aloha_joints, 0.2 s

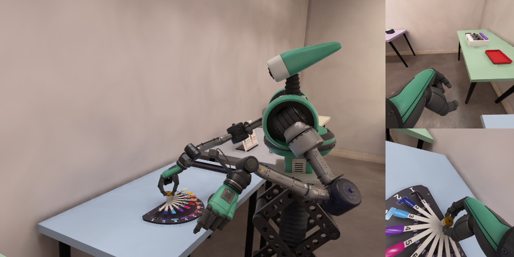R joints 60 15 -80 81 27 -62 58, 533 57 72, -1 1 -100, 96 27 -1, 20, tips 15 29 124, 24 65 125, 6 64 125, -10 41 57, -22 41 51. L joints -39 22 58 135 24 -74 84, 261 582 220, 54 1 -84, 5 -100 2, 21, tips 15 -22 124, 15 -72 125, 7 -44 74, -9 -40 66, -21 -39 60. Torso joints 292. Base. Camera 65 1428 677, 25 -95 -20, -96 -27 4
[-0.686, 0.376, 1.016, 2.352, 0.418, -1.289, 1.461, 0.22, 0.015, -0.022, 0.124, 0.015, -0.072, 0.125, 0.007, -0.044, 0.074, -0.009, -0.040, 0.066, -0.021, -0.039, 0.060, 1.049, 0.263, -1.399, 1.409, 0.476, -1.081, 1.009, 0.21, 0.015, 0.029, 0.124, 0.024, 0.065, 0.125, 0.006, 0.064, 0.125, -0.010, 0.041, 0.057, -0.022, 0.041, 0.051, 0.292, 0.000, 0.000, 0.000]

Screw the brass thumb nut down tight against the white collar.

[-0.686, 0.376, 1.016, 2.352, 0.418, -1.288, 1.461, 0.23, 0.015, -0.021, 0.124, 0.015, -0.072, 0.125, 0.007, -0.044, 0.074, -0.010, -0.040, 0.066, -0.021, -0.039, 0.060, 0.996, 0.078, -1.335, 1.275, 0.260, -1.440, 1.466, 0.06, 0.017, 0.040, 0.121, 0.023, 0.059, 0.124, 0.006, 0.058, 0.123, -0.010, 0.043, 0.056, -0.021, 0.040, 0.052, 0.292, 0.000, 0.000, 0.000]
